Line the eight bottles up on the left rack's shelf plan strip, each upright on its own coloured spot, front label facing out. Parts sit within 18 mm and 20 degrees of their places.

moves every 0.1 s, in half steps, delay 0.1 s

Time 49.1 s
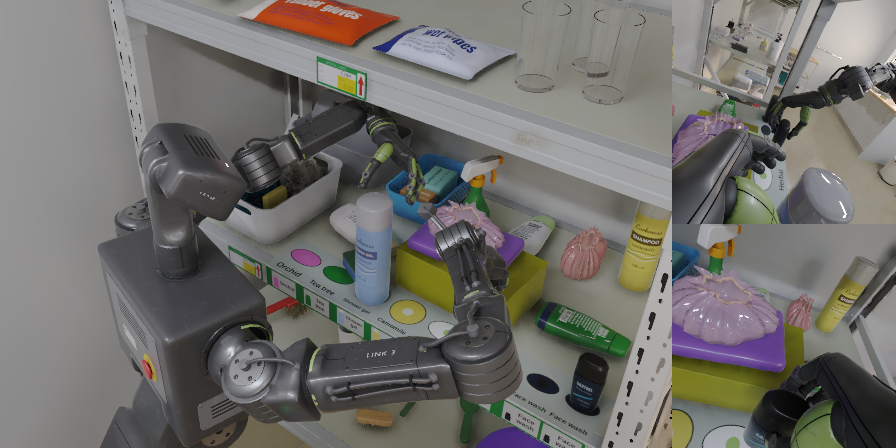C535 R565731518485597521581500559027t515527624i522568625m504569625r487564621l472566610e544678416 L526707568462550422410500543085t515503625i521403626m504403626r487404622l472404607e456706589

R576494439502482496500e495530451
R573500435502482496500e496532458
R570506432501484498500e497534465
R568510431501484498500e496530471
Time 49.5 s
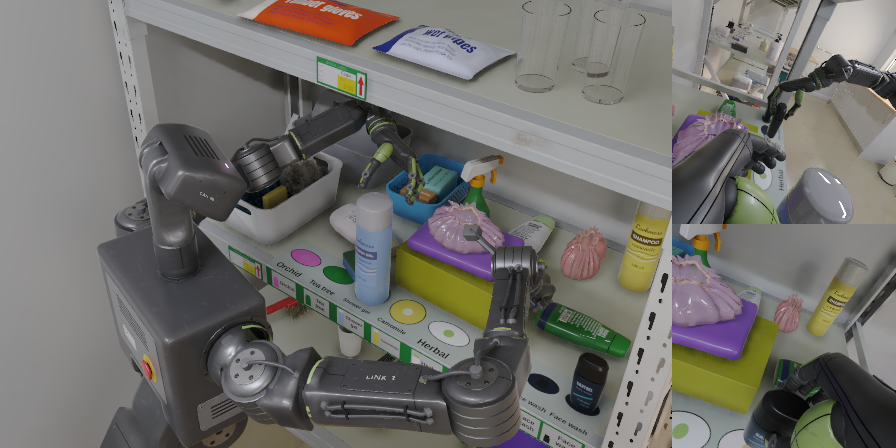C535 R582731504483596521573498569027t515527624i522568625m504569625r487564621l472566610e543685405 L526707567462550422410500543085t515503625i521403626m504403626r487404622l472404607e456705589

R564518431499486497500e497528479
R553528439499488497500e499530484
R538534452499490497500e502526492
R520540472e504522500
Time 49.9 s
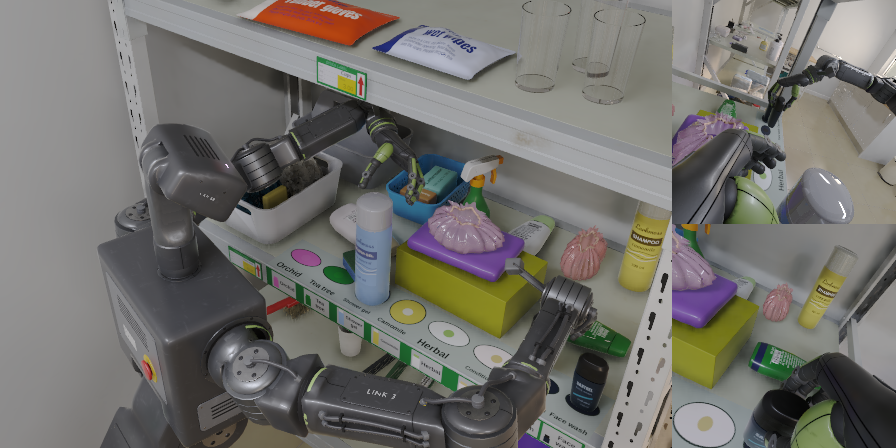C535 R594738491482597519566498575027t515527624i522568625m504569625r487564621l472566610e542691401 L526706567462550422410500543085t515503625i521403626m504403626r487404622l472404607e456705589

R504538491e505514504
R497522501
hold
hold
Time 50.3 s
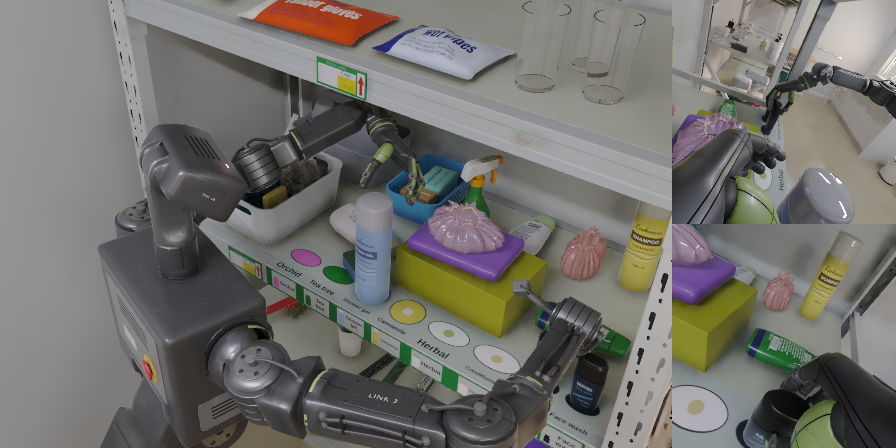C535 R595743490482597519566497575027t515527624i522568625m504569625r487564621l473566610e543693401 L526707567462550422410500543085t515503625i521403626m504403626r487404622l472404607e456706589

hold
R496496500500498500500t503520494
hold
R496496503
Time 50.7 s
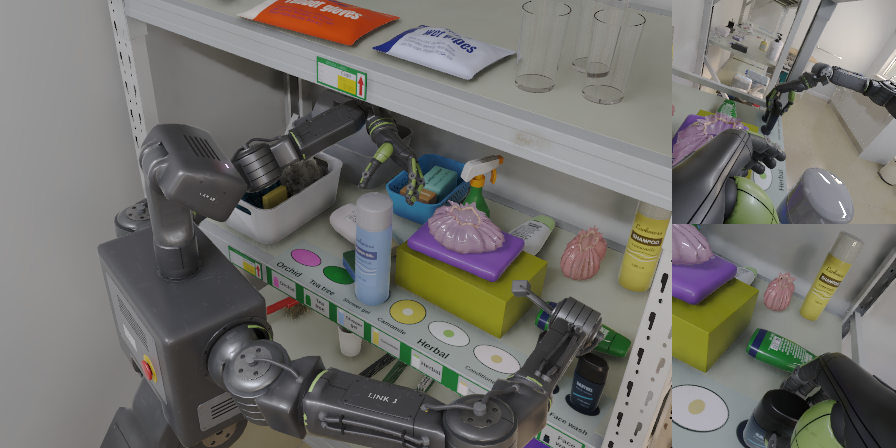C535 R595743490482597519565497576027t516527624i522569625m504569625r487564621l473566610e543693401 L526707567462550422410500543085t515503625i521403626m504403626r487404622l472404607e456706589

R498498508503500499500
R498500510505500498500
R497502507
R496504503
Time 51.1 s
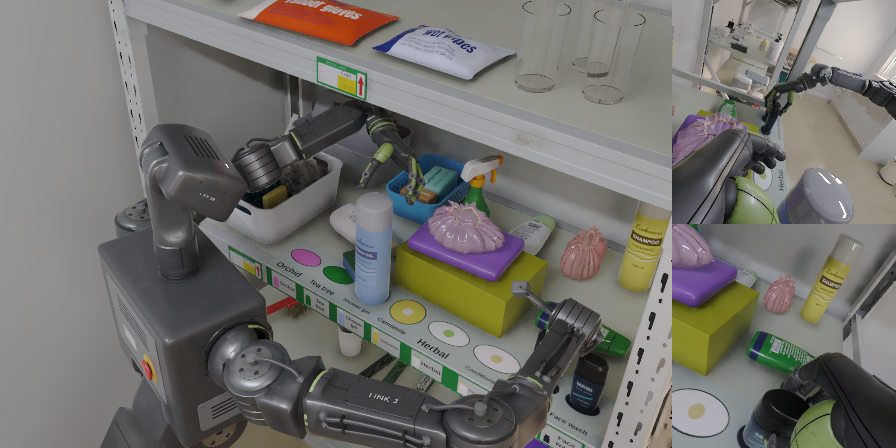C535 R595744492483596521565495576027t516527624i522569625m504569625r487564621l473566610e543694401 L526707567462550422410500543085t515503625i521403626m504403626r487404622l472404607e456706589

R496508500
R496510500
R497508501
R497506501
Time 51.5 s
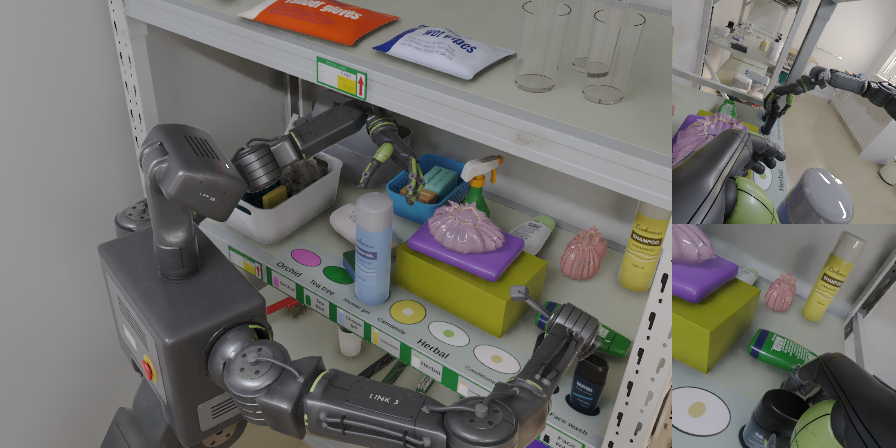C535 R595746492483596521565495576027t516527624i522569625m504569625r487564621l473566610e543695401 L526707567462550422410500543085t515503625i521403626m504403626r487404622l472404607e456706589

R496508498
R497496501
R498494499
hold
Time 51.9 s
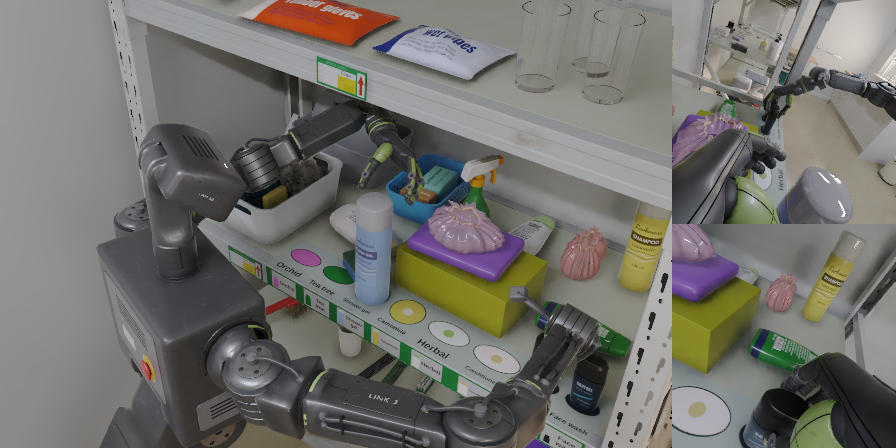C535 R595746492483596521565495576027t517527624i522569625m504569625r487564621l473566610e543695401 L526707567462550422410500543085t515503625i521403626m504403626r487404622l472404607e456706589

hold
hold
hold
R496498500t500515496i499490497m500495499
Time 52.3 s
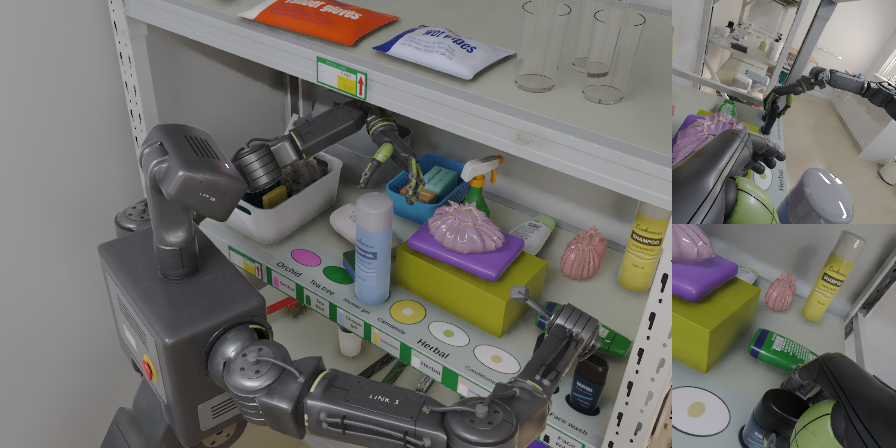C535 R595746492483596521565495576027t517527624i522569625m504569625r487564621l473566610e543695401 L526707567462550422410500543085t515503625i521403626m504403626r487404622l472404607e456706589

Rt500505499i500496499m500498500
R497496501t500499500i500501500m500501500r500501500l500501500
Rt500497500i500503500m500503500r500504500l500504500
Rt500496500i500505500m500505500r500506500l500506500
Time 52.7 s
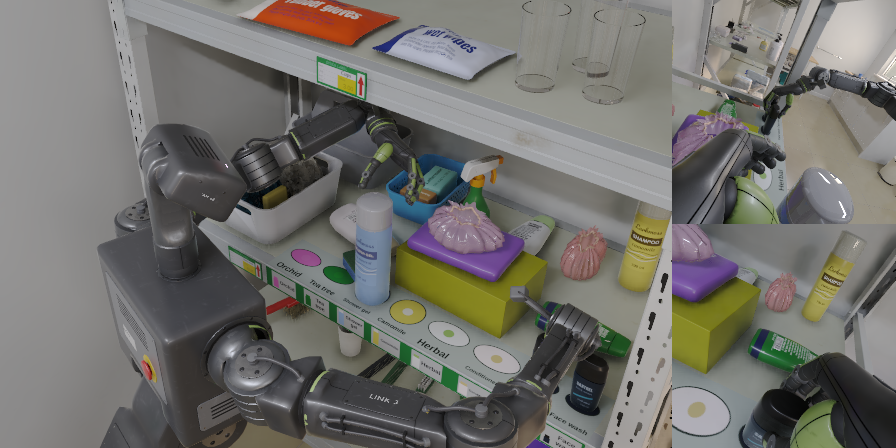C535 R595746492483596521565495576031t516524624i522571625m504571625r487565621l473567610e543695401 L526707567462550422410500543085t515503625i521403626m504403626r487404622l472404607e456706589

Rt499492500i500507500m500507500r500512500l500512500
Ri500505500m500504500
Rt499496500
hold
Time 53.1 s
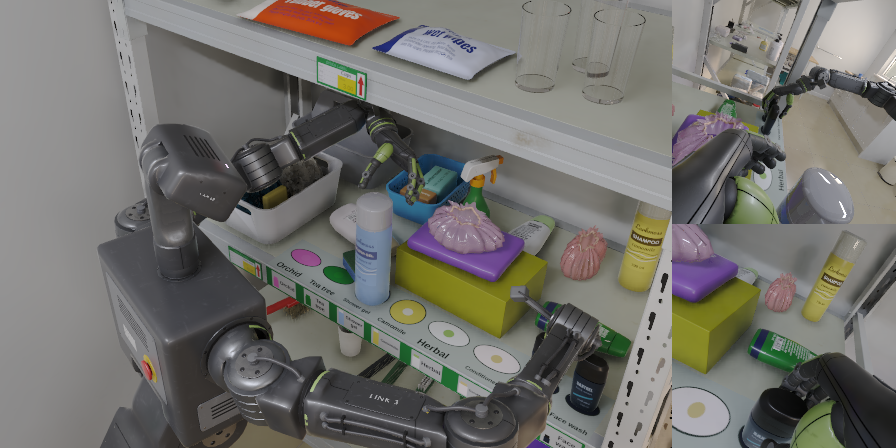C535 R595746492483596521565495576045t515517624i522577625m504577626r487577621l473579610e543695401 L526707567462550422410500543085t515503625i521403626m504403626r487404622l472404607e456706589

Ri499500500
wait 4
R496496500
R495496502
hold
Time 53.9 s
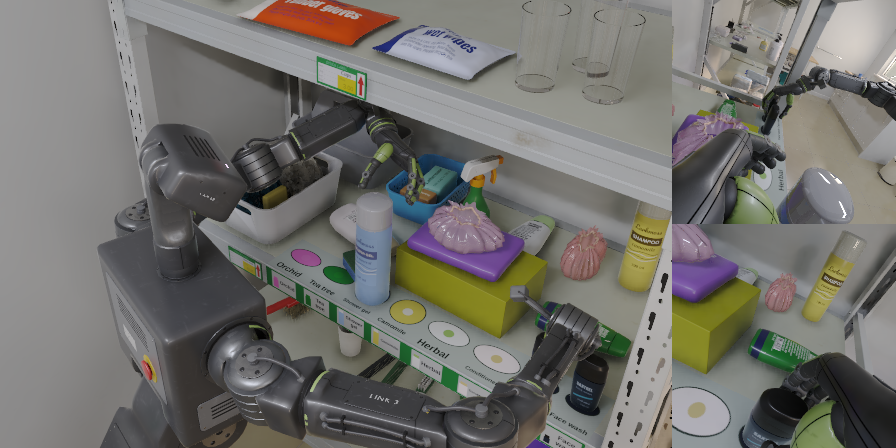C535 R595746492483596521565495576045t515517624i521577625m504577626r487577621l473579610e543695401 L526707567462550422410500543085t515503625i521403626m504403626r487404622l472404607e456706589

hold
hold
R499476497 L493490506499500493500t500501500i500499500m500499500r500498500l500498499
R503454493 L490482513500500487500
R508434488 L488474521501498480500
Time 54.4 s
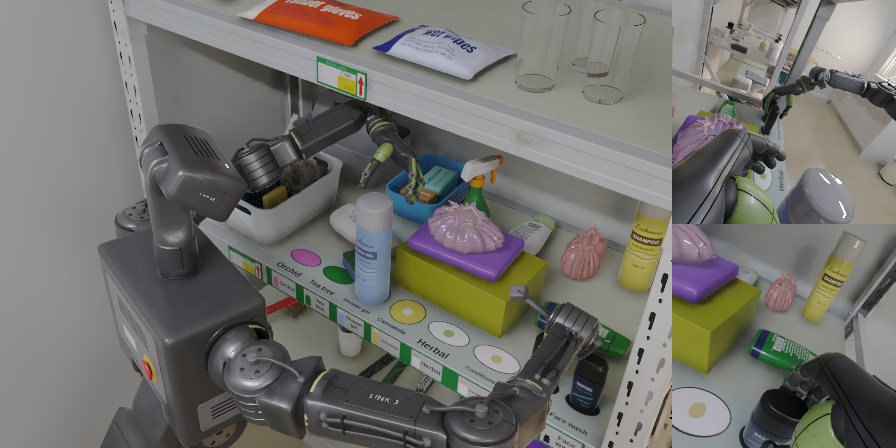C535 R595743492483596521565495576045t515517624i521577625m504577626r487577621l473579610e543694401 L525706568464551422410503543086t515504625i521403626m504403626r487402622l472404606e455705589

R504426491500498500500 L487470523500498478500l500498499
R477424507500490504500 L488472521499500479500
R446432525501480512500e503476517 L488478516499500484500
R424448539502474514500e506480520 L491488509
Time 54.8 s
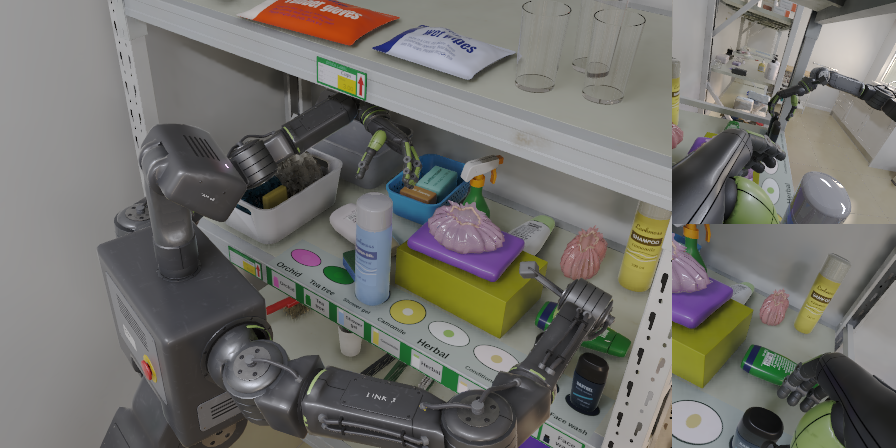C535 R593729492480596520561496579045t515517624i521577625m504577626r487577621l473579610e543690402 L524700573472556422411516543087t515504625i521402626m504403626r487402622l473404606e453704591

R411462546501470516500e507486523
R405474546501468516500e509494524
R403476545503468517500e509494527 L496498498501500498500
R403480540503468517500
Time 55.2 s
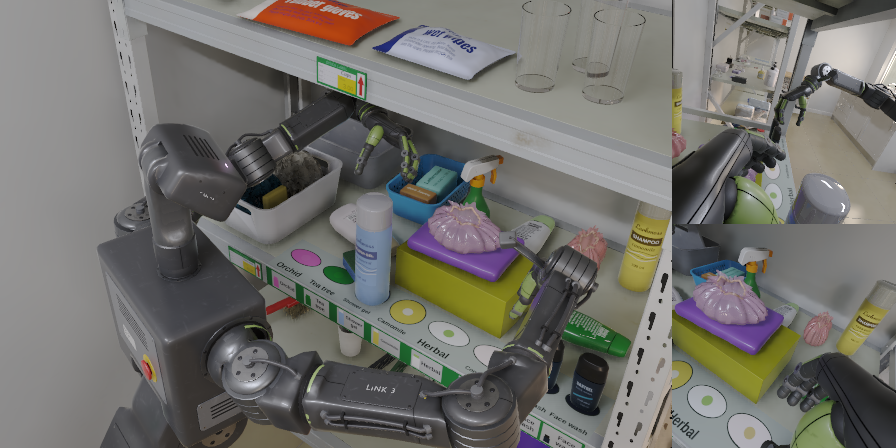C535 R574721501465592515543502590045t515517624i521577625m504577626r487577621l473579610e544687406 L524700574474556421411518542087t515504625i521402626m504403626r487402622l473403606e453704591

R401480539501468516500
R401482537501468516500
R399480536501466516500
R400480534501466516500e510494540
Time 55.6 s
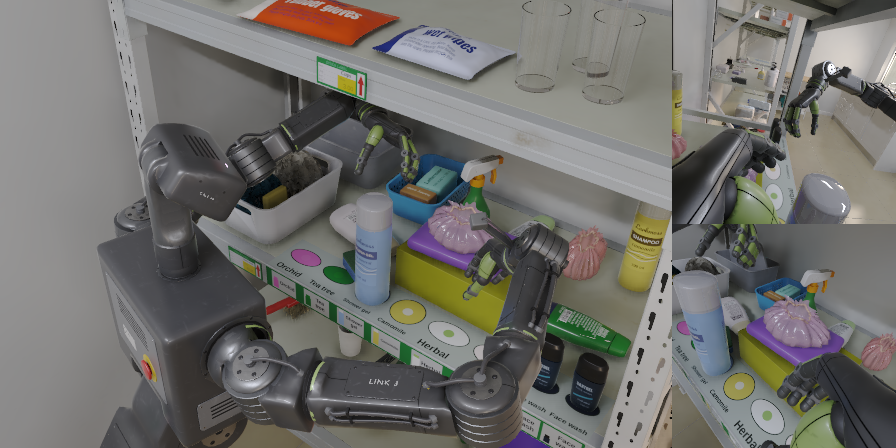C535 R553717508451587506519504598045t515517624i521577625m504577626r487577621l473579610e546687412 L524699574474557422411518542087t515504625i521402626m504403626r487402622l473403606e453704591

R399482531501466516500e510494545
R398480529499466515500e509496546
R397480526501466516500e509496551 L496498498
R396478523501466516500
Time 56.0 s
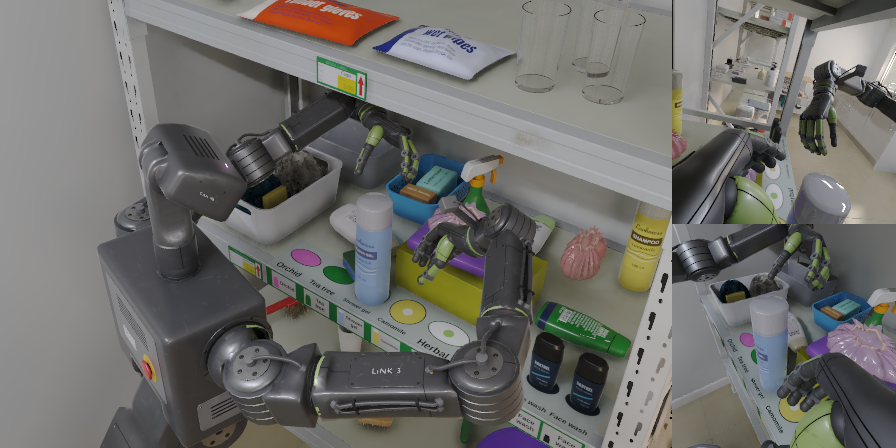C535 R534714513443582494497505600045t515517624i521577625m504577626r487577621l473579610e547686419 L524699574474556422411518542087t515504625i521402626m504403626r487402622l473403606e453704591

R398478520501468516500
R404480516500470513500e509520555
R413482512500472513500e507524554
R428484508501476512500e505526549
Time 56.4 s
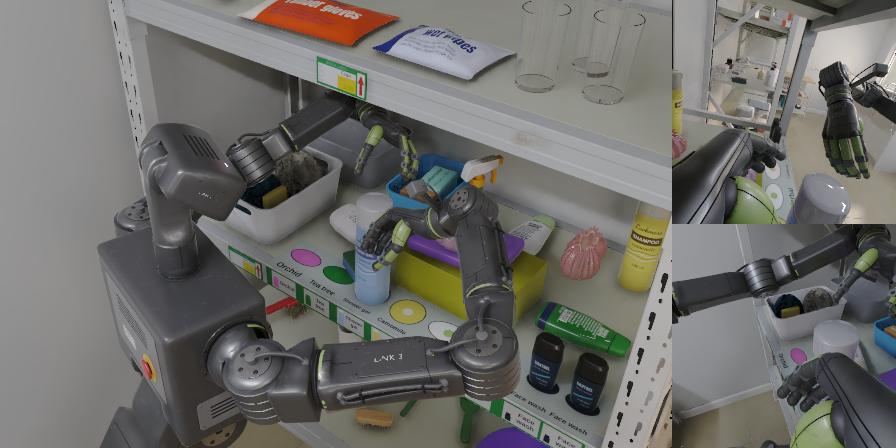C535 R510709518437575478470503595045t515517624i521577625m504577626r487577621l473579610e549688432 L524700574474556422411518542087t515504625i521402626m504403626r487402622l473403606e453704591

R445486505500482509500e504524544
R471492501500490504500
R489496499
R499498497
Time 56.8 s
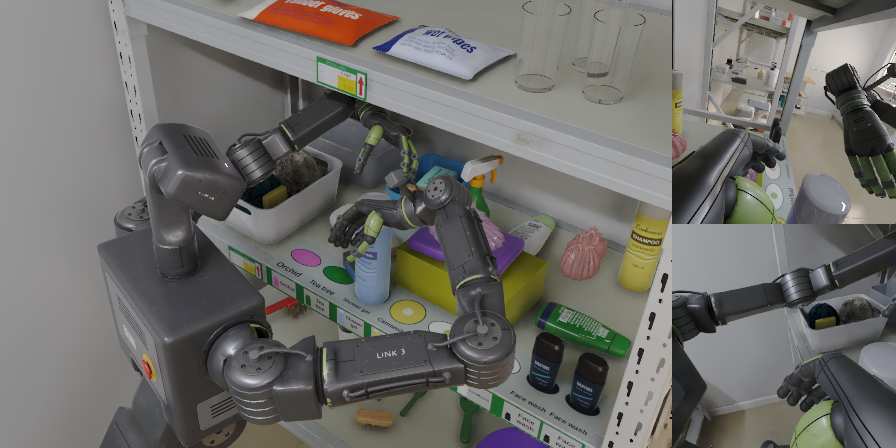C535 R500707518436571470459501591045t515517624i521577625m504577626r487577621l473579610e550691438 L524700574474556422411518542087t515504625i521402626m504403626r487402622l473403606e453704591

hold
hold
hold
R499500497
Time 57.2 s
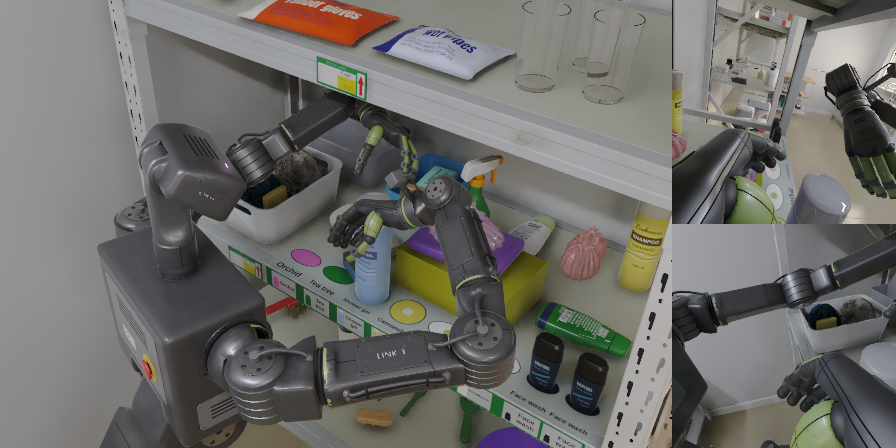C535 R501707518436571471459501591045t515517624i521577625m504577626r487577621l473579610e550691438 L524700574474556422411518542087t515504625i521402626m504403626r487402622l473403606e453704591

L497498496
hold
R499498497
hold
L499498497
B500499502
B499496507
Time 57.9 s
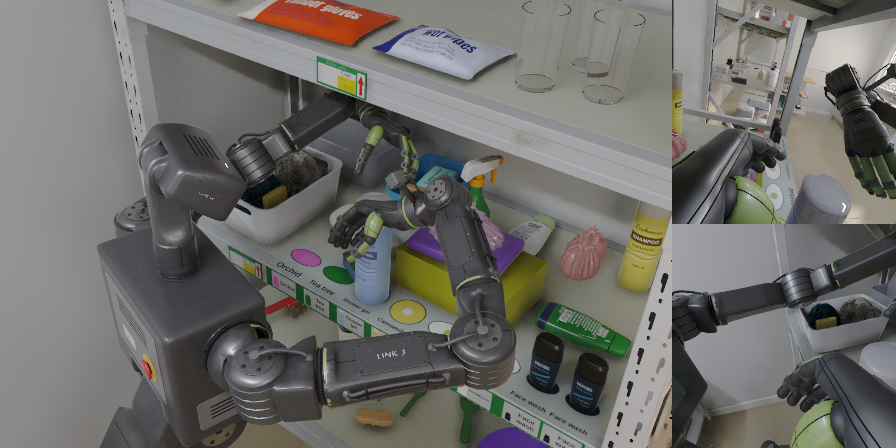C535 R501707518436571471459501591045t515517624i521577625m504577626r487577621l473579610e550691438 L524700574474556422411518542087t515504625i521402626m504403626r487402622l473403606e453704591

B499491515
B498486523
B498482531
B497477538
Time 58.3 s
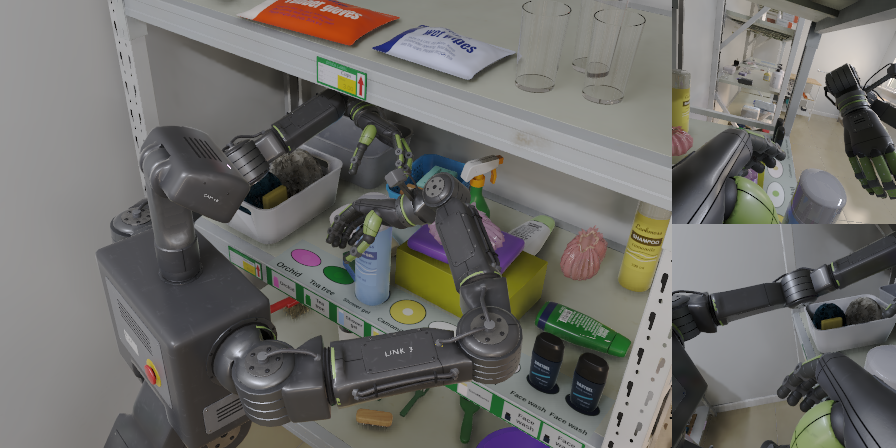C535 R500707518438571467453501588045t515517624i521577625m504577626r487577621l473579610e554691440 L519700575479556420409518536087t515504625i521402626m504403626r487402622l473403606e448704587

B497473545
L499498495 B496469552
B496466558
B496463564
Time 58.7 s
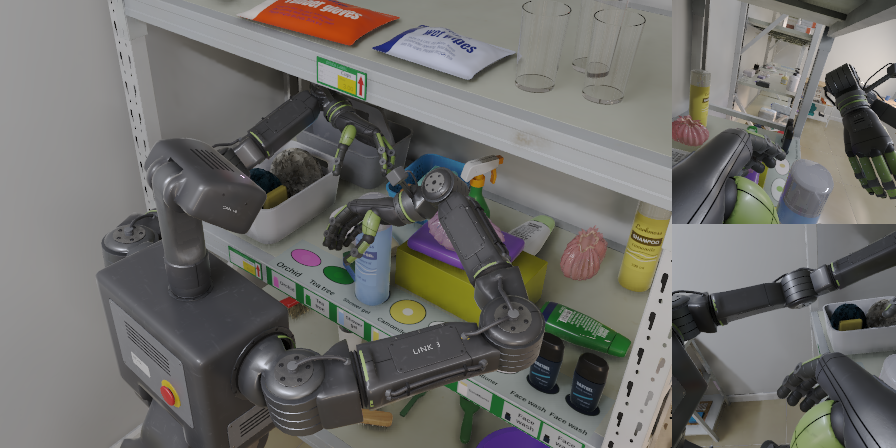C535 R499707517443571459442501582045t515517624i521577625m504577626r487577621l473579610e562691445 L511700575490556418405518524087t515504625i521402626m504403626r487402622l473403606e440704580

B497460569
B496457573
B496455577
B496453580
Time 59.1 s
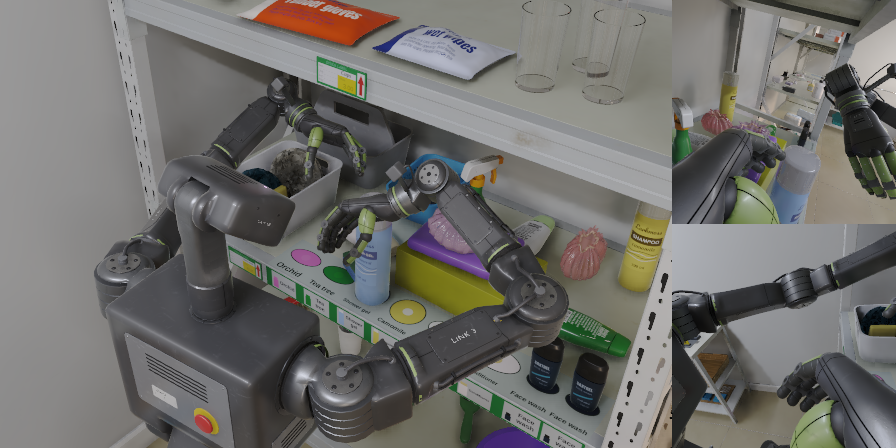C535 R498707514454571447424501565045t515517624i521577625m504577626r487577621l473579610e576691462 L495700574510556418402518501087t515504625i521402626m504403626r487402622l473403606e424704560

B496451583
B496450584
B496450585
B496451584
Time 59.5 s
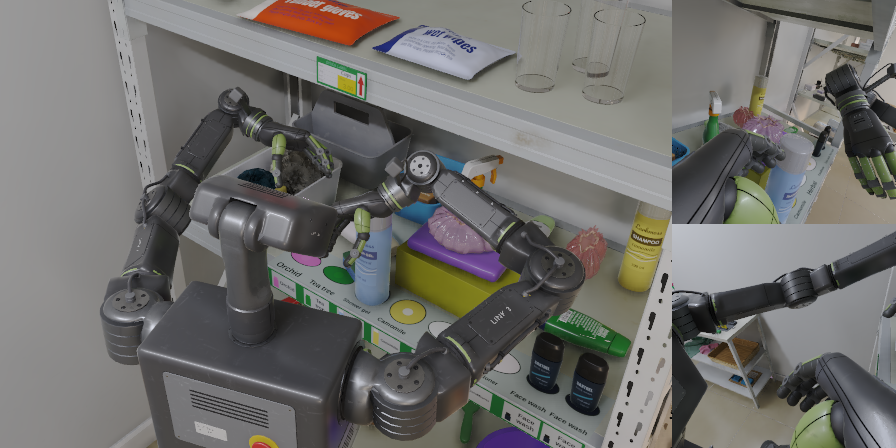C535 R497707511469571437410501544045t515517624i521577625m504577626r487577621l473579610e586691480 L480699569530556423405518476087t515504625i521402626m504403626r487402622l473403606e414704537

B496452583
B496452582
B496453580
B496455576
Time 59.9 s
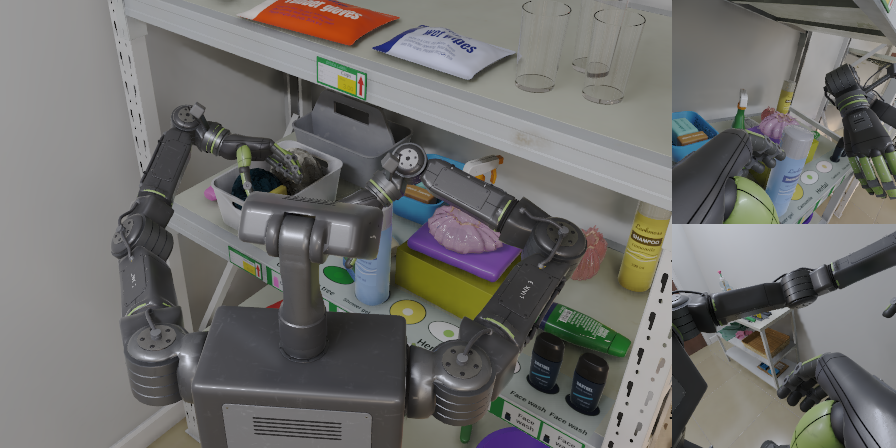C535 R497707509484571432403501524045t515517624i521577625m504577626r487577621l473579610e590691495 L468700561546556431412518456087t515504625i521402626m504403626r487402622l473403606e410704519

B496457572
B496460568
B497463563
B497467557
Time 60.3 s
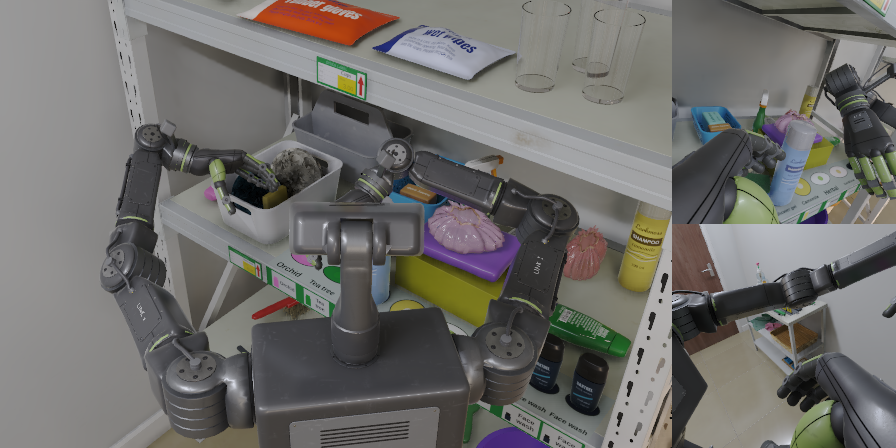C535 R498707507498571430400501503045t515517624i521577625m504577626r487577621l473579610e592691513 L458699551559557443423518439087t515504625i521402626m504403626r487402622l473403606e411704498

B497471551
B497474544
B497478537
B497483529
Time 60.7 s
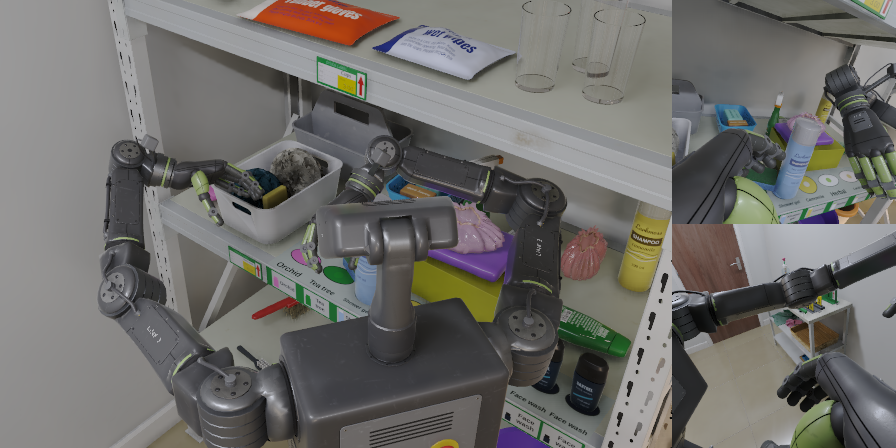C535 R498707505510571430401501487045t515517624i521577625m504577626r487577621l473579610e590691529 L452700543568556453434518427087t515504625i521402626m504403626r487402622l473403606e415704480

B498488521
B499492514
hold
hold
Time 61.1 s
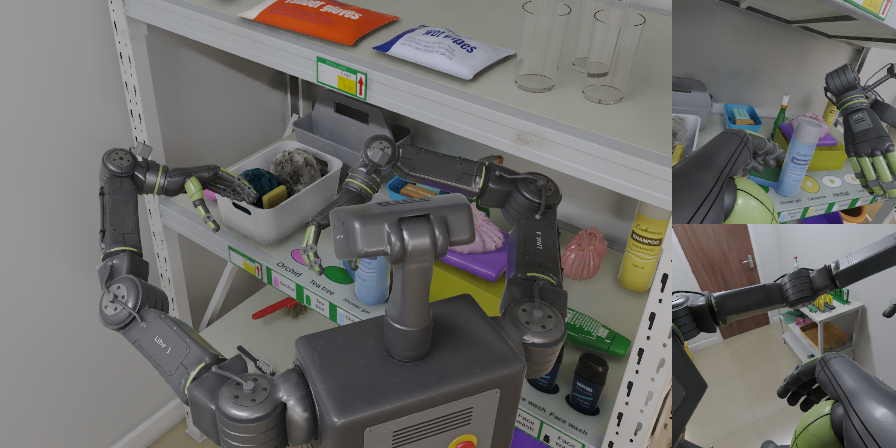C535 R499707505513571431402500483045t515517624i521577625m504577626r487577621l473579610e589691532 L451700540570556456437518424087t515504625i521402626m504403626r487402622l473403606e416704476

hold
hold
hold
hold
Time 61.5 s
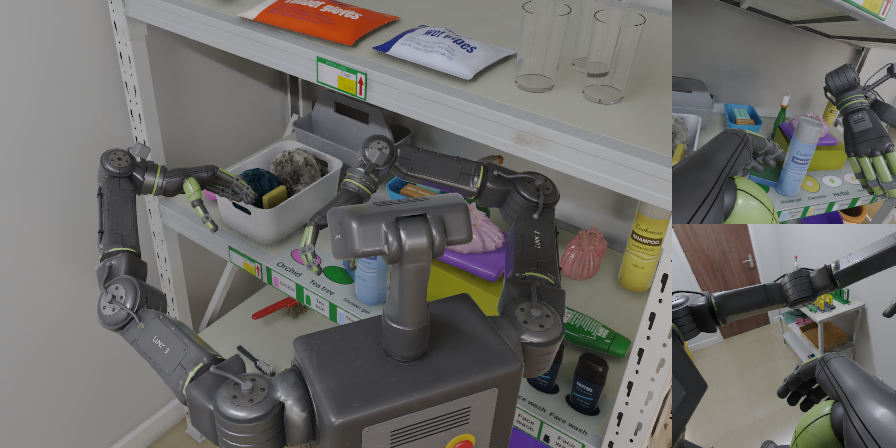C535 R498707505513571431402501483045t515517624i521577625m504577626r487577621l473579610e589691532 L450700540570556456437518424087t515504625i521402626m504403626r487402622l473403606e416704476

hold
hold
hold
R513494515503502505500t500489500i500510500m500511500r500511500l500510500 L487492483505500497500t500501500i500499500m500499500r500499500l500497499
R528488534506506509500t500477500i500522500m500523500r500520500l500520495 L472484468512500492500
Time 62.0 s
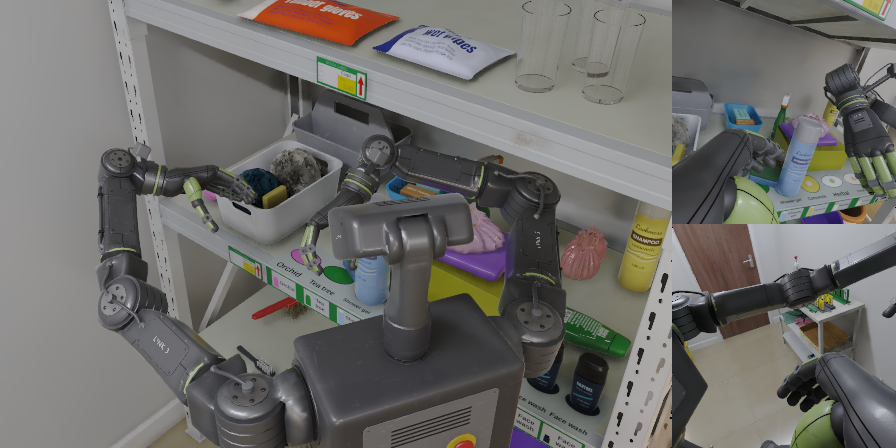C535 R498707505513571431402501483045t515517624i521577625m504577626r487577621l473579610e589691532 L450700540570556456437518424087t515504625i521402626m504403626r487402622l473403606e416704476

R543482551509510514500t500473499i500526499m500527500r500527500l500520493 L454478452519500487500
R553480561513510519500l500513494 L448474445521500486500
R563478572515512519500e561508479 L443474440521500486500
R570478577517516520500e562504476 L445474440519498485500
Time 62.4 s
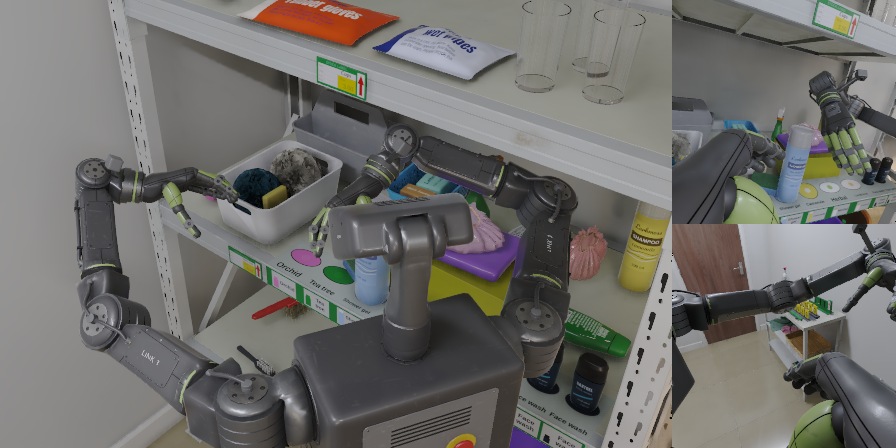C535 R507703517499577436401490489096t515489623i521605625m504605626r487606622l472602603e601693528 L440695531575555464440534428089t515505625i521401626m503402626r487401622l472401605e407709466

R576478578517518520500e560504473 L455478450516498489500
R579480577517518518500 L467482461512498492500
R583484574516518513500 L484488478507498495500
R586490572514520511500
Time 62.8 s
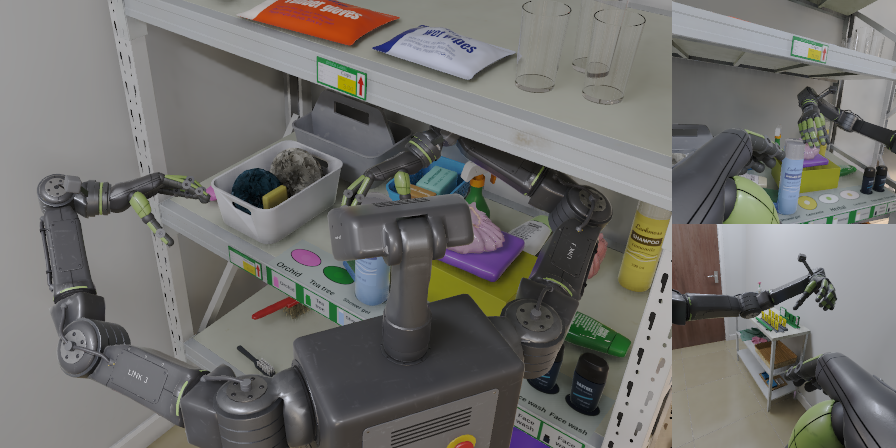C535 R522699535480583448403477501096t515488623i521604625m504606626r487607622l472604602e614695522 L431691522580553471444547431089t515505625i521401626m503402626r487401622l472401605e402712458

R588496568513520507500 L502498498
R590504563512520500500e538500471
R591510557511520496500e536498470
R594514551511520494500e532502474
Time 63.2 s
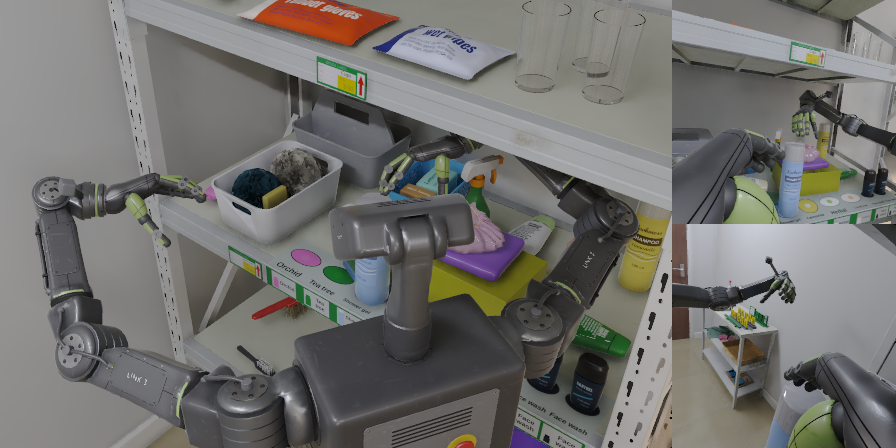C535 R538700549470586458405473512096t515488623i521604625m504606626r487607622l472604602e622696517 L431691522580553472445547431089t515505625i521401626m503402626r487401622l472401605e402712458

R594518549510520492500e527502477
R595522547506520489500
R595524543504522489500
R596530541504522489500
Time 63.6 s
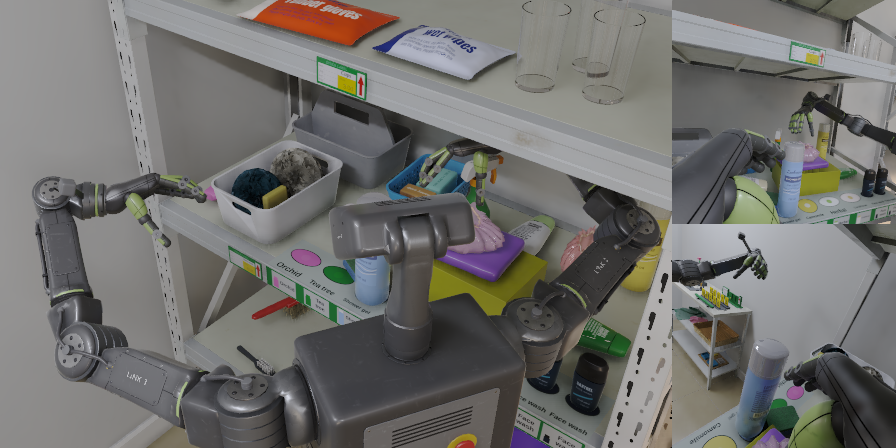C535 R561704562470590469406477526096t515488623i521604625m504606626r487607622l472604602e629697510 L431691522580553472445547431089t515505625i521401626m503402626r487401622l472401605e402712458

R595534537503522486500
R591538532501522486500
R588548530499522484500
R582556528497522483500
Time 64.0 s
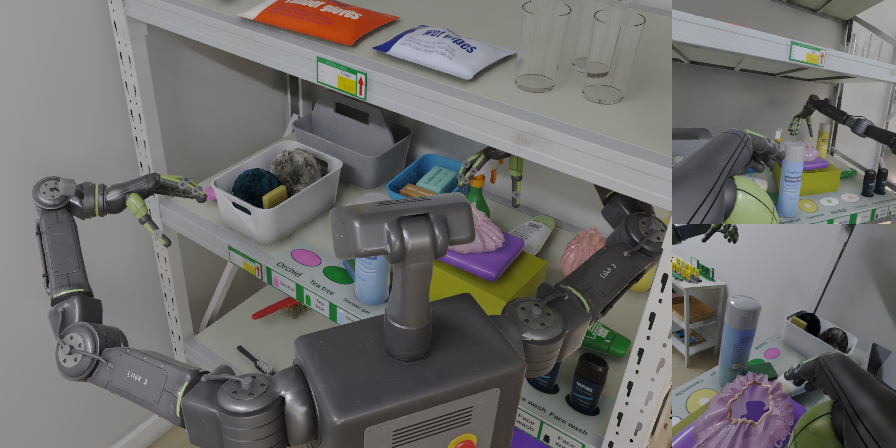C535 R582713571473593475410486542096t515488623i521604625m504606626r487607622l472604602e633698507 L431691522580553472445547431089t515505625i521401626m503402626r487401622l472401605e402712458

R576564527496520481500
R570570528498520481500e501502496
R563574531502520482500
R556574536505520483500
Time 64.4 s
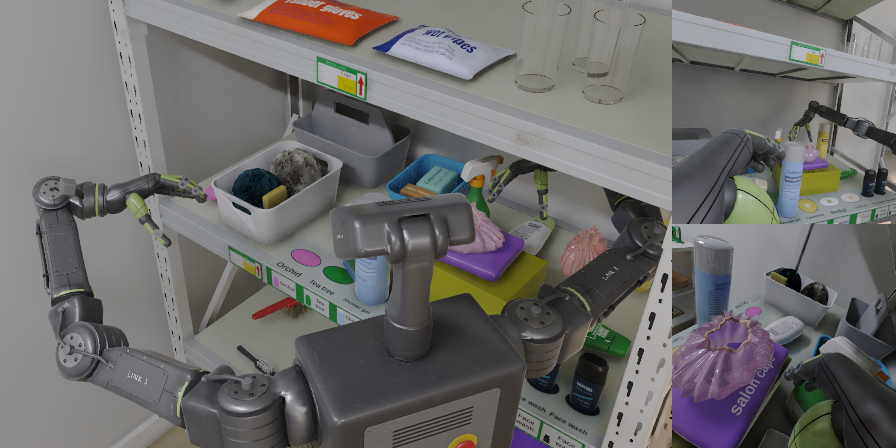C535 R598728578482595476417498555096t515488623i521604625m504606626r487607622l472604602e634700505 L431691522580553472444547431089t515505625i521401626m503402626r487401622l472401605e402712459

R541570543511518484500
R527562548517514485500
R514548544519508487500
R503534535516506491500
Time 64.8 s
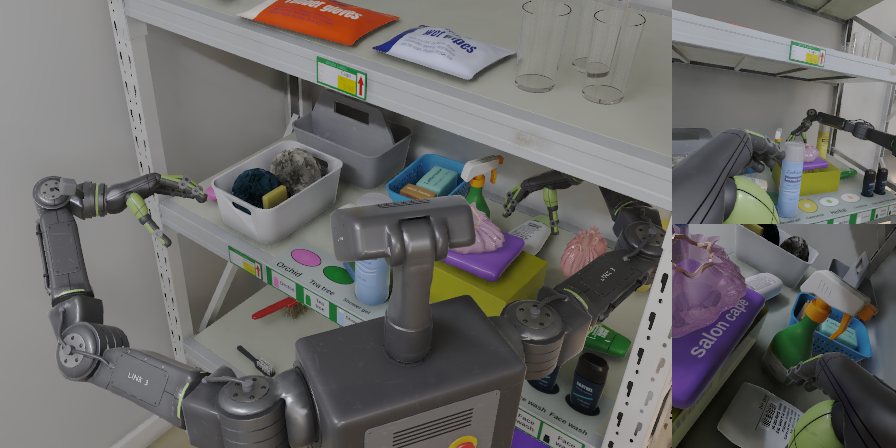C535 R607743588490599486424502565096t515488623i521604625m504606626r487607622l472604602e633703507 L431691522580553472444547431089t515505625i521401626m503402626r487401622l472401605e402712459

R500516518
R499502504504500499500
hold
hold
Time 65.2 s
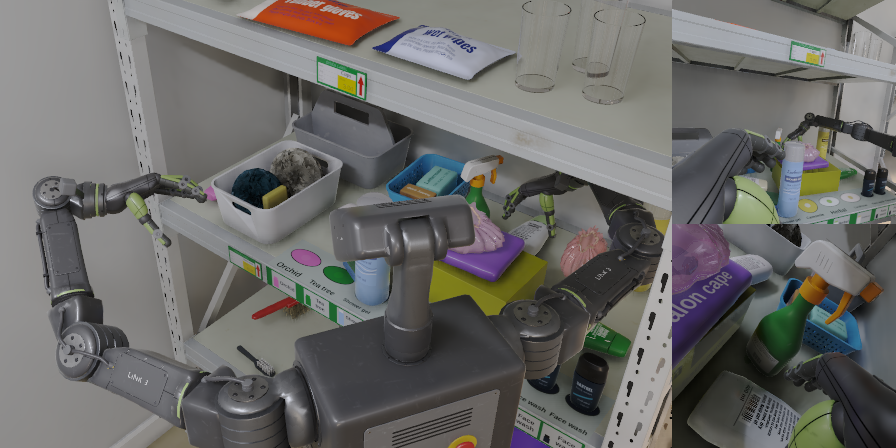C535 R607747592493599492425500566096t515488623i521604625m504606626r487607622l472604602e632703507 L431691522580553472444547431089t515505625i521401626m503402626r487401622l472401605e402712459

hold
hold
L496500497
R497494495 L495500497
hold
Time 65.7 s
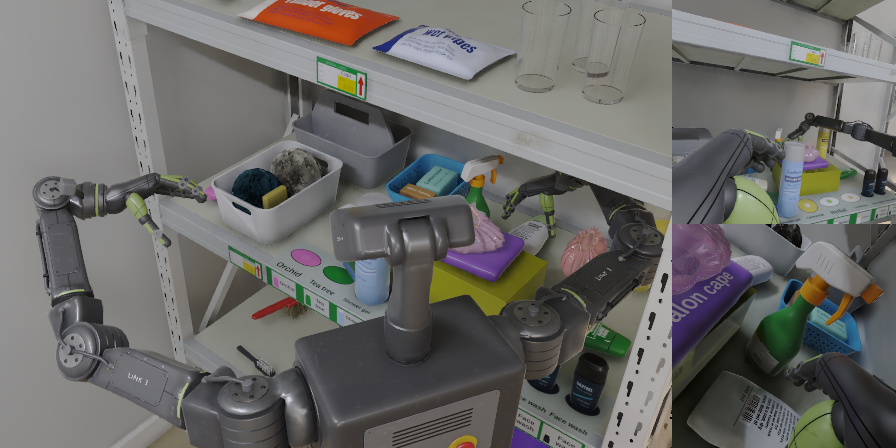C535 R607747592493599492425500566096t515488623i521604625m504606626r487607622l472604602e632703507 L431691522580553472444547431089t515505625i521401626m503402626r487401622l472401605e402712459

hold
hold
R498514500
R498532502
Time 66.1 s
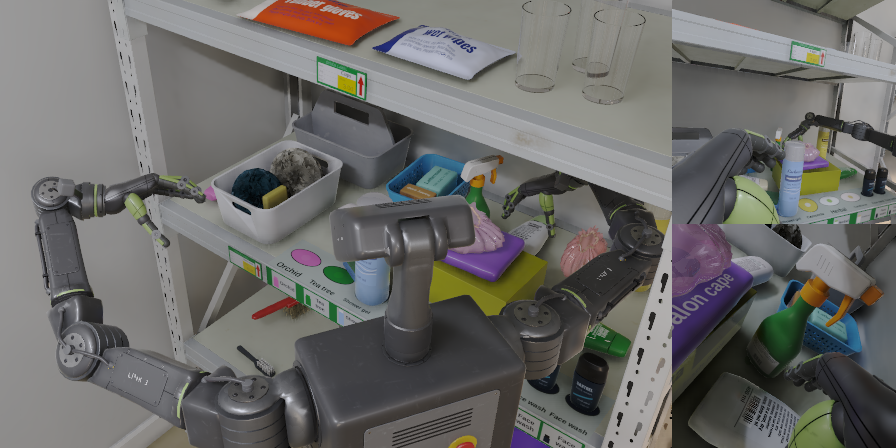C535 R607746592493599492425500566096t515488623i521604625m504606626r487607622l472604602e632704507 L430691522580553472444547431089t515505625i521401626m503402626r487401622l472401605e402712459

R500544502500500498500
R500546500t500501500i500499500r500498500l500499501
R498542500t500509502i500495501m500498500
R498532500t500505501i500497500m500495499r500496500l500497502
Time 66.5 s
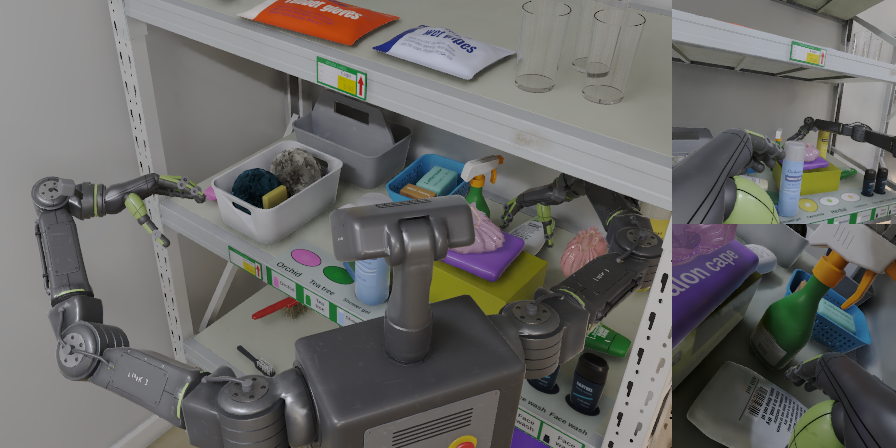C535 R607756593493599492425500566096t515489623i521601626m504606626r487605622l472603603e632707508 L430691522580553472444547431089t515505625i521401626m503402626r487401622l472401605e402712459

R498520498m500496500r500496500l500498501
R501512496t500505501i500504499m500501500r500495500l500497502 L499498496
R501506496t500499500i501504498m500499500r500499500l500499500
Rm500498500
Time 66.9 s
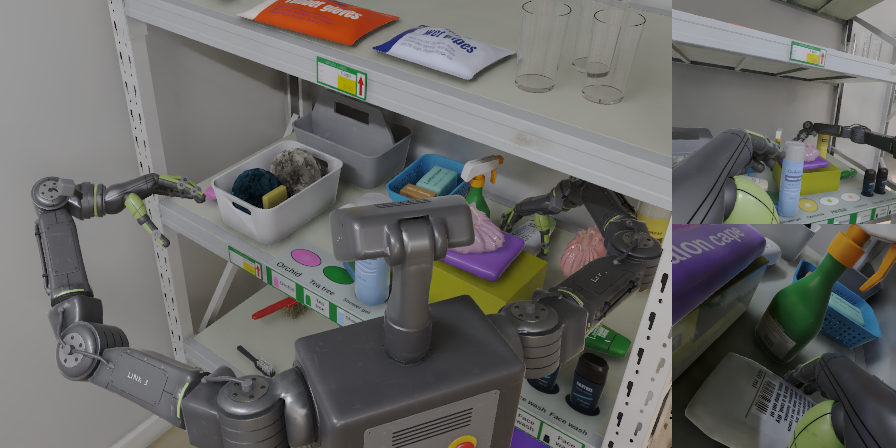C535 R607761593493599492425500566091t515496625i521600626m504603625r487600622l472599605e631708508 L430691522580553472444547431089t515505625i521401626m503402626r487401622l472401605e402712459

Rl500501499
Rt500506500i500505498m500494500r500494500l500486505
Rt500512500m500488500r500488500l500486505
Rt500512500m500488500r500488500
